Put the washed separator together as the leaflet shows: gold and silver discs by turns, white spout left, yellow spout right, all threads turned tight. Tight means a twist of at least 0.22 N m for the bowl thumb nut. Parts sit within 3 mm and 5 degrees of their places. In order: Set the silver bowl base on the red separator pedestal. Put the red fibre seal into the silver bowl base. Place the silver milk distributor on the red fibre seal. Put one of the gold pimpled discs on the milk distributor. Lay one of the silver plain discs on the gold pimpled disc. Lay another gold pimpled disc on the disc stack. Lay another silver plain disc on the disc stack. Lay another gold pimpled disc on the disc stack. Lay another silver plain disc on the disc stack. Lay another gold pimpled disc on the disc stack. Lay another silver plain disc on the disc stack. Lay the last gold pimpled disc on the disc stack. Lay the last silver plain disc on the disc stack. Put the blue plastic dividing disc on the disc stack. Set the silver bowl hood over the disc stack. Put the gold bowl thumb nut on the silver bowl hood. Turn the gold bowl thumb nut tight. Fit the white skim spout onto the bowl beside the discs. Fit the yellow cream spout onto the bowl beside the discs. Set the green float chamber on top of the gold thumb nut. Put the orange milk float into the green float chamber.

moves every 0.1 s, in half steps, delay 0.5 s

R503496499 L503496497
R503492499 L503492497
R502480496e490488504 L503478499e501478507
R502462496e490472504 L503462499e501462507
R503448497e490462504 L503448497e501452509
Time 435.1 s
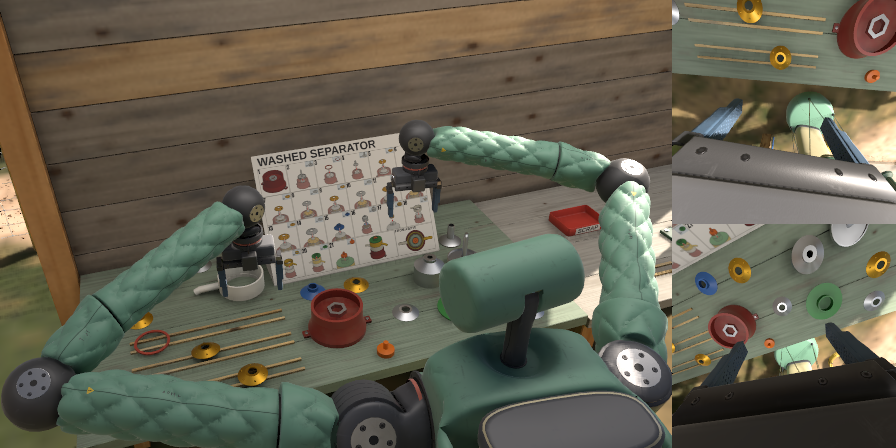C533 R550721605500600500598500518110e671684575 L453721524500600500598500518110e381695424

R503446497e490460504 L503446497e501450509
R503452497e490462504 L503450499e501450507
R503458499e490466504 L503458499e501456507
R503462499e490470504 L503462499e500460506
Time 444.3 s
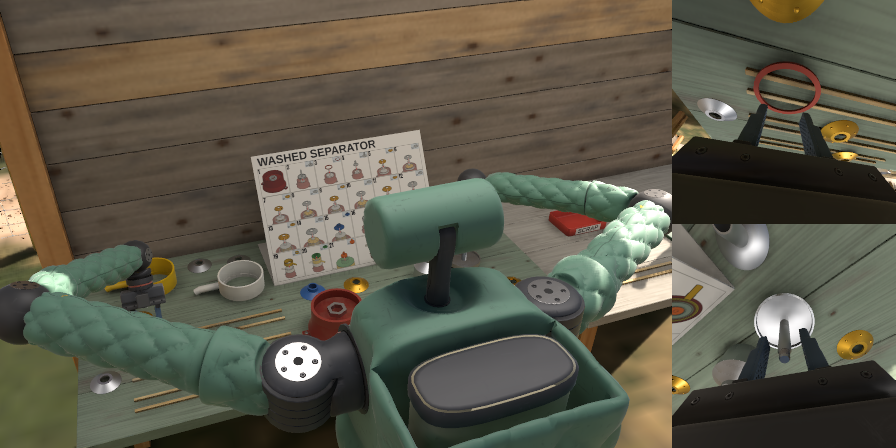C533 R598782654500600500600500494034e693704572 L372791564514590459594500533046e354690470

R501494498
R499474497
R497448497e493484508
R487422489e491474507
R474404478
R455408465
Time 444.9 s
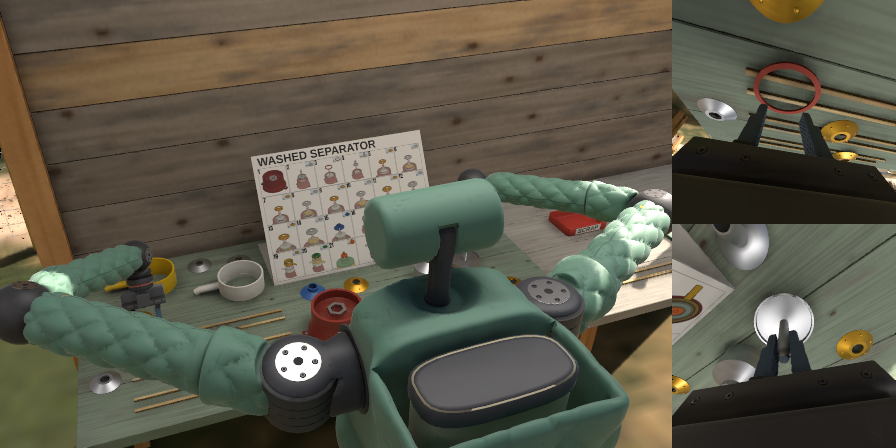C533 R598782654500600500600500494016e693704572 L372791564514590459594500533046e354690470

R439422456
R427444447
R421456441e464484532
R418468438e461486533
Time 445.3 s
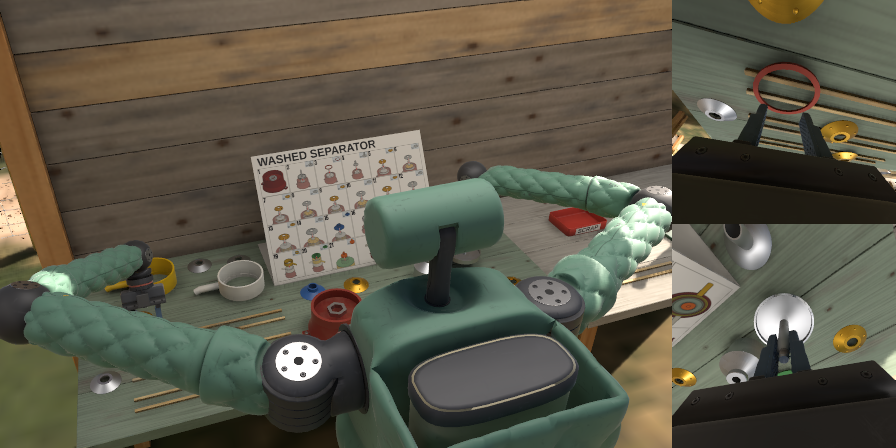C533 R596771653500600500600500494016e693699572 L373790564514590459594500533046e354690470

R419478436e455492537 Le505504521
R415484435e450494540
R414486436e443490544
R416492437
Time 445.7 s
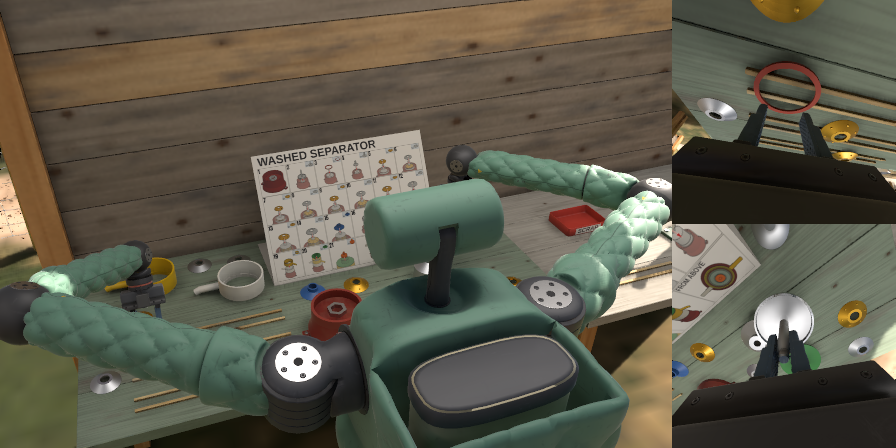C533 R581756642500600500600500494016e689695576 L372791564514590459594500533046e354690470

R416490437
R415492433
R417488435e426492544
R415488435e424488543
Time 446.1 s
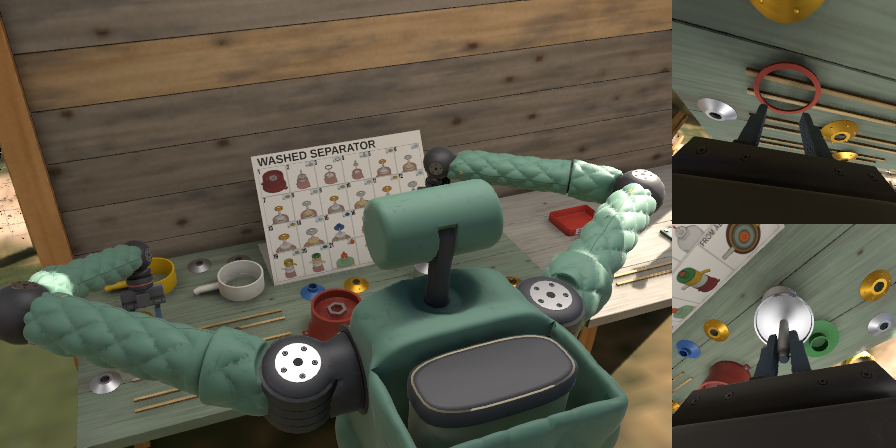C533 R565753630500600500600500494016e681693582 L372790564514590459595500533046e354690470

R418488438e422490541
R418490436
R417488435
R418490438
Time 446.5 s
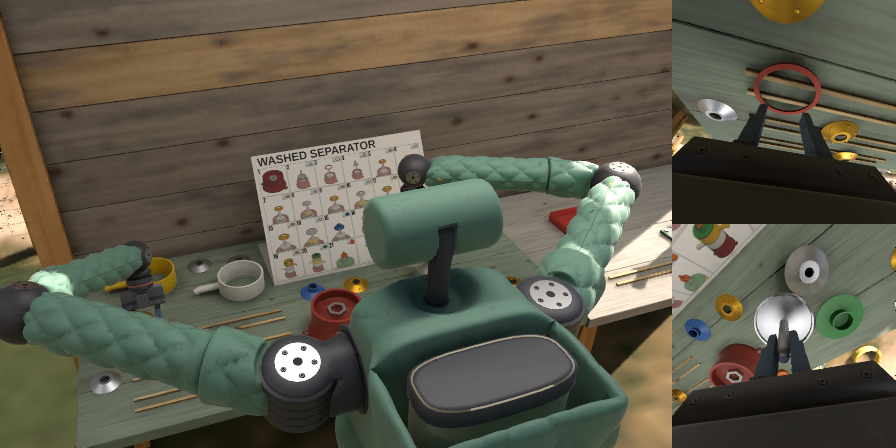C533 R546752617500600500600500494016e668692591 L372791564514590459595500533046e354690470

R417494435e401498536
R418498436e402496532
R422502439e402498527
R430512446
